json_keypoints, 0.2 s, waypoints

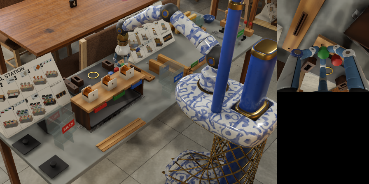R 648 64 98, 0 -1 -100, -13 99 -1, 27, tips 0 -20 146, 19 11 146, -19 11 146. Base. Camera -670 1358 1342, 53 -58 -62, -73 -68 1
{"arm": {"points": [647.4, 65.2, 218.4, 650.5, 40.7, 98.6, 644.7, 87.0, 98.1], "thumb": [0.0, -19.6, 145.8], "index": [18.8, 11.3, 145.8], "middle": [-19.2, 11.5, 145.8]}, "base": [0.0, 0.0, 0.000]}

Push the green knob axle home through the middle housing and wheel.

{"arm": {"points": [647.5, 65.3, 248.1, 649.7, 48.2, 128.3, 645.8, 79.7, 127.9], "thumb": [0.0, -0.5, 136.8], "index": [-5.2, -2.6, 131.8], "middle": [4.8, -3.5, 131.8]}}
